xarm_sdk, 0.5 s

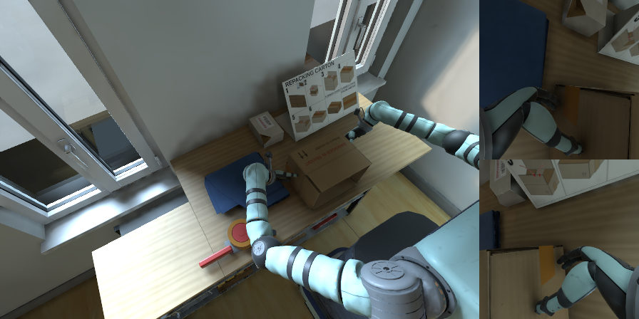R 499 -158 93, -43 86 -27, 46 -4 -88, 71, tips 13 -3 104, 19 81 106, 3 80 105. L 498 114 93, -44 -87 -24, -43 -3 90, 71, tips 13 3 104, 18 -81 105, 3 -80 105. Base. Camera 132 485 983, 52 -21 -83, -47 -88 -7
right.set_servo_cartesian([498.7, -157.6, 92.6, -106.8, -22.5, 33.1])
right.set_gripper_position(750)
right.move_thumb(13.2, -3.3, 104.2)
right.move_index(18.7, 80.6, 105.5)
right.move_middle(3.2, 80.2, 105.2)
left.set_servo_cartesian([498.2, 114.3, 92.8, 104.6, -21.2, -32.0])
left.set_gripper_position(750)
left.move_thumb(13.2, 3.3, 104.5)
left.move_index(18.5, -80.8, 104.8)
left.move_middle(3.2, -80.1, 105.2)
base.move(0.0, 0.0, 0.0)

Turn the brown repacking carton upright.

right.set_servo_cartesian([497.3, -165.6, 85.3, -107.5, -22.4, 33.2])
right.set_gripper_position(684)
right.move_thumb(22.6, 2.8, 105.6)
right.move_index(18.1, 79.8, 105.4)
right.move_middle(3.2, 80.3, 105.2)
left.set_servo_cartesian([496.2, 122.2, 85.8, 105.0, -21.2, -31.8])
left.set_gripper_position(696)
left.move_thumb(21.3, -1.7, 104.8)
left.move_index(19.3, -78.6, 105.6)
left.move_middle(3.2, -80.3, 105.2)
